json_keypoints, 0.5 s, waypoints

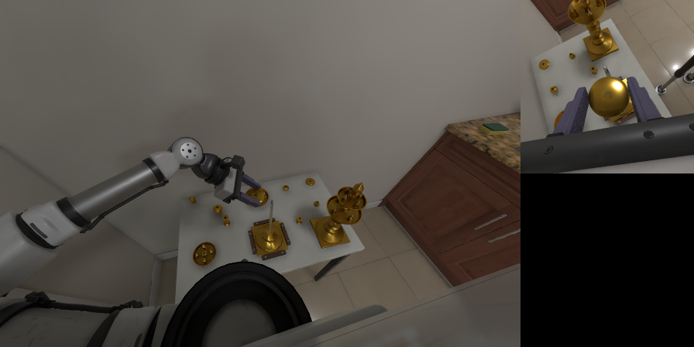R 536 -80 328, -18 -69 -71, -96 26 -1, 50. Base. Head -14 48. Camera 246 -20 748, 65 -16 -74, -25 -97 0
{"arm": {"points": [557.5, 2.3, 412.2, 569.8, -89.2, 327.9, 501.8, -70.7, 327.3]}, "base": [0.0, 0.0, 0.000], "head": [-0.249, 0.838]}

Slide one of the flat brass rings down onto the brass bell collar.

{"arm": {"points": [544.7, -44.3, 402.9, 551.3, -134.6, 318.9, 494.7, -119.2, 318.3]}, "base": [0.0, 0.1, 0.000]}
